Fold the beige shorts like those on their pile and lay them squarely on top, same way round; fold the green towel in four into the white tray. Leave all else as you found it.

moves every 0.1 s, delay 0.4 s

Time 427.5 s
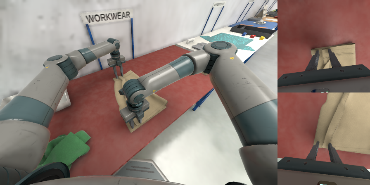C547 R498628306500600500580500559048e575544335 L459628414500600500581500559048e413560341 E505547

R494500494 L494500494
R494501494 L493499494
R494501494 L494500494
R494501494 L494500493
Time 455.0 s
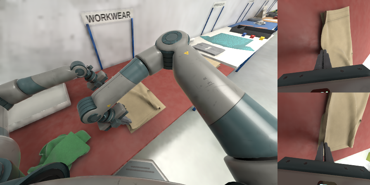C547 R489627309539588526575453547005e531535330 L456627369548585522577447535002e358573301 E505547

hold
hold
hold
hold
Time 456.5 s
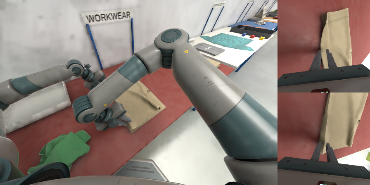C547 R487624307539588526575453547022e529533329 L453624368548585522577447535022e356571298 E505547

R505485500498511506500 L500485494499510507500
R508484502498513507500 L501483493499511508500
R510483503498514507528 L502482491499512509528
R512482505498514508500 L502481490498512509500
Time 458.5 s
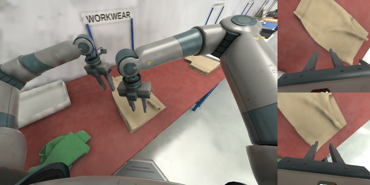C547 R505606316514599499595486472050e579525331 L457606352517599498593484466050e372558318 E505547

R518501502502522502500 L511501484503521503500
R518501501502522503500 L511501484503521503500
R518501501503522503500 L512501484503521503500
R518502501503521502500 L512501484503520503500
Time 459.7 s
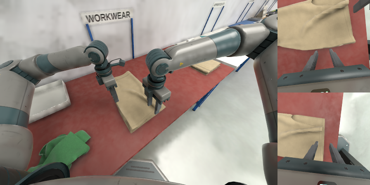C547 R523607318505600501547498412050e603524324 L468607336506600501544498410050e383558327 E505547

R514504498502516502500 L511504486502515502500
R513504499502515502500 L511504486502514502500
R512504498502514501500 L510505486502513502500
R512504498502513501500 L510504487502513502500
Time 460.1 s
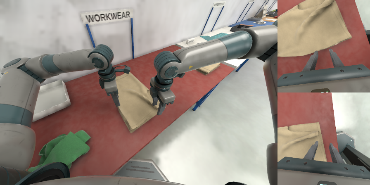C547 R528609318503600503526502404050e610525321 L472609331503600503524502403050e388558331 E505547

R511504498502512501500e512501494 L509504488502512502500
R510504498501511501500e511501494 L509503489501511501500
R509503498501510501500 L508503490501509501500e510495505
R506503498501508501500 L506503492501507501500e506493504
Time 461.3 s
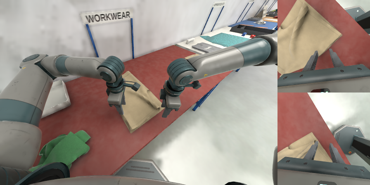C547 R537613318501600507492507401050e619526316 L479613322500600507492507401050e398556336 E505547

B501472537
B502463547
B502456557
B502450565
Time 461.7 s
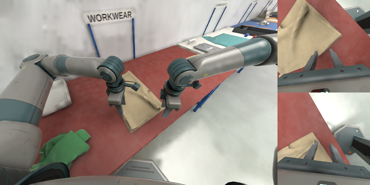C547 R537613318501600507492507401050e619526316 L480613322500600507492507401050e399556336 E505547

B503446570
B504443574
B504442576
B504442576
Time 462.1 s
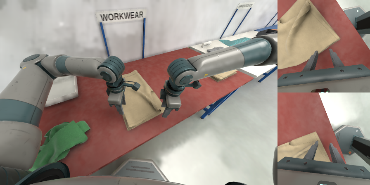C547 R537613318501600507492507401050e619526316 L479613322500600507492507401050e398557336 E505547

B504444574
B503447569
B502452563
B502458555
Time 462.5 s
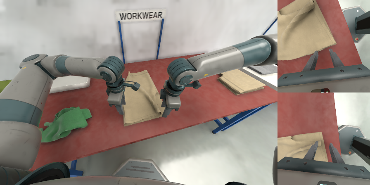C547 R537613318501600507492507401050e618526317 L479613322500600507492507401050e398557336 E505547

B502466544
B501475533
B500484522
B500493510
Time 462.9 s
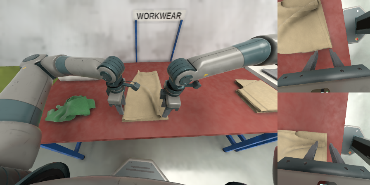C547 R536613318501600507492507401050e618526317 L479613322500600507492507401050e397557336 E505547

hold
hold
hold
hold
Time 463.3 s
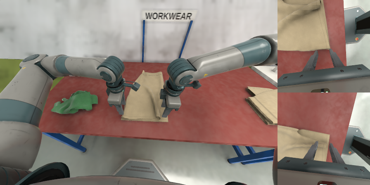C547 R536613318501600507492507401050e618526317 L479613322500600507492507401050e397557336 E505547

hold
R497504498 L503503497
R494508497501500500500 L506508495
R492514496 L508514493501500500500
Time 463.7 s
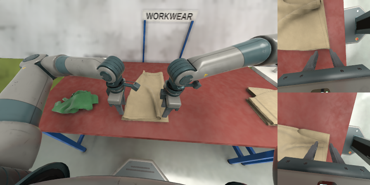C547 R537613318501600507492507401050e619526316 L479613322500600507492507401050e398556336 E505547

R491517496501499500500 L509517492501499500500
R491521497501499500500 L509520493501499499500
R492522498 L508522494
R494523498 L506523496
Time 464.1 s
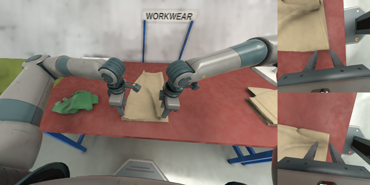C547 R535615317501600507492507401050e617528318 L481615321500600507492507401050e400558337 E505547

R496522498501500500500 L504522497
R498520499e496514505 L503520498
R499516499 L502516499
R499510499 L501510499
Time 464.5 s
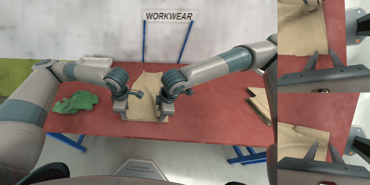C547 R532623317501600508493508401050e613534322 L484623319501600508493508401050e403564338 E505547

L500504499
hold
hold
hold
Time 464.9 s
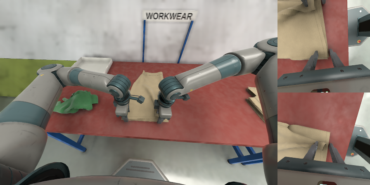C547 R532629316501600509493509401050e611538323 L485629319501600508493508401050e404569337 E505547

hold
hold
L500500499
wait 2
R500500499
R500501499 L500501500
R500502499 L500502500
R500502499 L500503500
R500502500 L500503499
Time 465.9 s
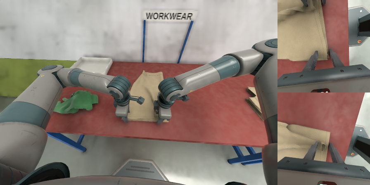C547 R532630316501600509493509401050e611538324 L484630319501600508493508401050e403569337 E505547

R500502500 L500503499
R500503500
L500503499
hold
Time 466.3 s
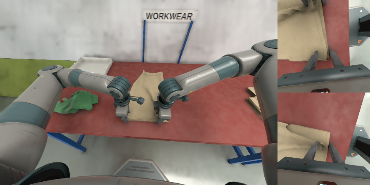C547 R532631316501600509493509401050e611539324 L484631319501600508493508401050e403570337 E505547

hold
R500502500500500500495 L500502499500500500495
R500502501 L500502500
R500502501500500500495 L500502501500500500495
R500502502 L500502502
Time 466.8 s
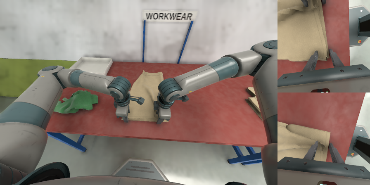C547 R532631317501600509493509401050e611539324 L484631320501600508493508401050e403570337 E505547

R501502502500500500495 L500502502500500500495
R501502502 L500502503
R501502502500500500494 L500502502500500500494
R501502502 L500502503
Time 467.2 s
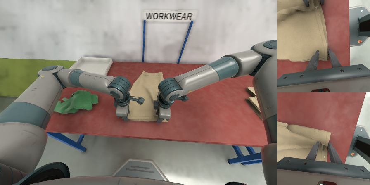C547 R532631317501600509493509401040e611539324 L484631320501600509493509401040e403570337 E505547

R501502502500500500494 L500502502500500500494
R501502503 L500502502
R501502502499500499494 L500502502499500500495
R501502503 L500502503
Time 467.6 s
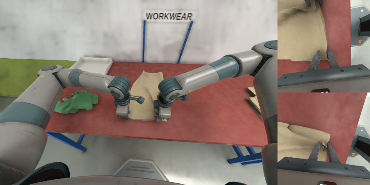C547 R532631318500600509493509401031e612539324 L485631321501600509493509401031e403570337 E505547

R501503502499500499494 L499503502499500500494
R501503503500500500500 L499503503
R501503502500500500493 L499503502500500501493
R501502503 L499502503
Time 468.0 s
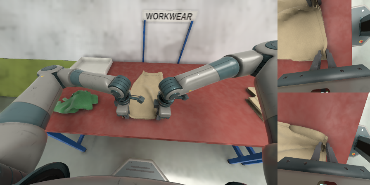C547 R532631319500600509493509401021e612539324 L485631322501600509493509401021e403570337 E505547

R501503503500500499495 L500503503500500500496
L500502503
R501504502 L500503503
R501503502 L500503503
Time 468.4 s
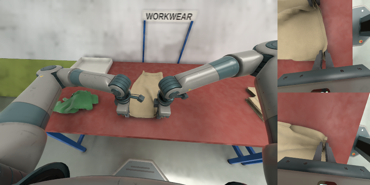C547 R532630321500600509493509401012e613539324 L485630323501600509493509401011e403570337 E505547

R501503502 L500502503
hold
R501502500
hold
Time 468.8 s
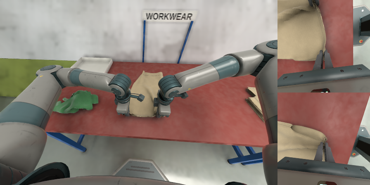C547 R532630322500600510493510401008e612539324 L485630324501600509493509401008e402570337 E505547

hold
hold
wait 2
R501498502 L500498503
R501494504499500500500 L500494505
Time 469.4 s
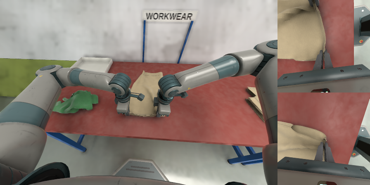C547 R532630322500600509493509401007e612539323 L485630324501600509493509401007e402569337 E505547

R502489507 L500490508500499501500
R502486508 L500486509
R501484509 L500484509
R501483510 L501483510500500500500
R501482512 L501482511
R501481513 L501481513
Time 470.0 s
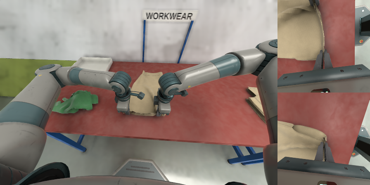C547 R532627323500600508493508401006e614537322 L485628326501600508493508401006e402567337 E505547

R501480513499500499500 L501481514499500500500
R501480514 L501480515
R501479515e500487497 L501479516
R501479517e500488497 L501479517
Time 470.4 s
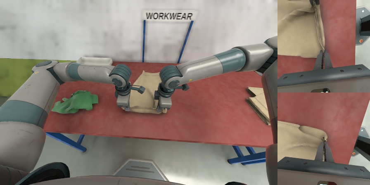C547 R533622327500600508493508401006e615533321 L485622330501600508493508401006e402563337 E505547

R501479518500500500500e501489497 L501478518500500501500
R501478518e499491498 L501478519
R502478519499500500500e500492498 L502477519499500500500
R502476520498500500500e499492498 L502476520498500500500
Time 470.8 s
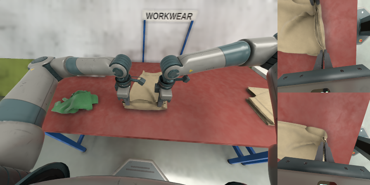C547 R533615333501600507493507400006e615529319 L486615336501600507493507400006e402558337 E505547

R502475521498500500500e497492499 L502475521e504482501
R501474523498500500500e496492500 L501474522498500501500e504472500
R502475524498500500500e494493501 L502474523498499500500e505472500
R502477524498500500500e493494502 L502476524498499500500e506479501
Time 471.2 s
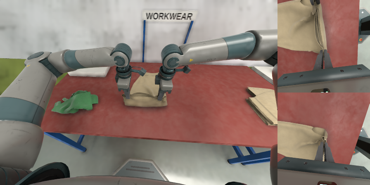C547 R533608339501600506493506400006e615525318 L486608343500600506493506400006e403553338 E505547

R502481525497500500500e491497504 L502481526498500500500
R502486527e490501506 L502486527498500500500
R502492529497500500500e489503507 L501492529497500500500
R502497530497500500500 L502496530497500500500
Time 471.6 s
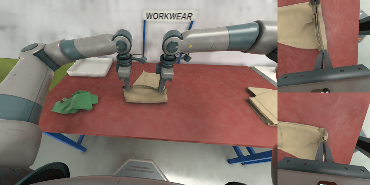C547 R534599348501600503493503400006e613522318 L486599351500600503494503400006e404544338 E505547

R502499531497500500500 L502498532497500500500
R503500532497500500500 L502499532497500501500
R502501531497500500500 L502501531497500501500
R503504529498500500500 L502504529
